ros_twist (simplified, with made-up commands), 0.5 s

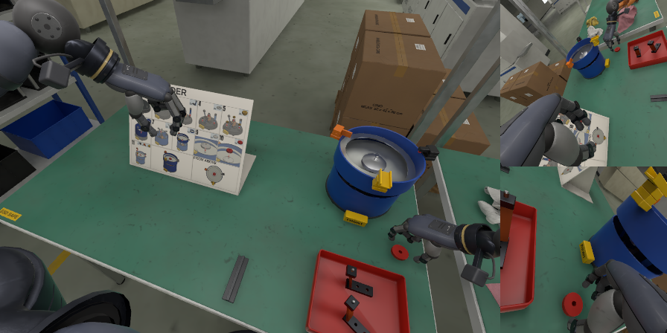R 488 -263 861, 0 0 -100, 57 82 0, 35, tips 15 12 124, 15 81 125, 6 44 74, -10 40 66, -21 39 60. L 419 329 1134, 0 0 -100, -57 82 0, 25, tips 15 -27 124, 23 -67 125, 6 -67 125, -10 -41 66, -22 -39 60. Base. Head 20 48. Camera 124 27 1439, 63 23 -74, 34 -94 0

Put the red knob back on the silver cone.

right_twist: {linear: {x: -0.002, y: -0.001, z: -0.045}, angular: {x: 0.00, y: 0.00, z: 0.02}}
right_gripper: {position: 0.035}
right_thumb: {thumb_x: 0.000, thumb_y: 0.000, thumb_z: 0.000}
right_index: {index_x: 0.000, index_y: 0.000, index_z: 0.000}
right_middle: {middle_x: 0.000, middle_y: 0.000, middle_z: 0.000}
right_ring: {ring_x: 0.000, ring_y: 0.000, ring_z: 0.000}
right_little: {little_x: 0.000, little_y: 0.000, little_z: 0.000}
left_twist: {linear: {x: 0.000, y: 0.000, z: 0.000}, angular: {x: 0.00, y: 0.00, z: 0.00}}
left_gripper: {position: 0.025}
left_thumb: {thumb_x: 0.000, thumb_y: 0.000, thumb_z: 0.000}
left_index: {index_x: 0.000, index_y: 0.000, index_z: 0.000}
left_middle: {middle_x: 0.000, middle_y: 0.000, middle_z: 0.000}
left_ring: {ring_x: 0.000, ring_y: 0.000, ring_z: 0.000}
left_little: {little_x: 0.000, little_y: 0.000, little_z: 0.000}
cmd_vel: {linear: {x: 0.000, y: 0.000}, angular: {z: 0.000}}
head: {pan: 0.00, tilt: 0.00}
